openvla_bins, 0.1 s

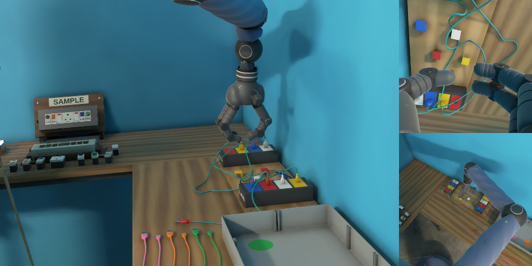R 125 18 1564, -3 93 35, -95 8 -29, 25, tips 0 -27 159, 15 21 160, -15 21 160. Base. Camera 537, -6 -97 -24

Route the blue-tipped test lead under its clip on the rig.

129 131 127 126 161 140 36 128 130 128 128 128 128 128 128 128 128 128 128
